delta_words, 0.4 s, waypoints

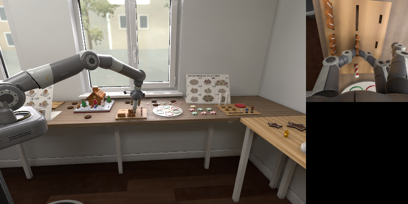R -155 456 1169, -18 98 6, -5 -7 100, 2, tips 0 -14 176, 30 105 172, 0 11 178, -30 107 171. Base. Camera 505, 0 32 95, 100 1 0

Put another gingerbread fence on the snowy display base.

R left 8 up 42 away 4 tipnear 1 cw 5 tipleft 1 close 2t500505498i500495502m500492497r500495502 B500500500
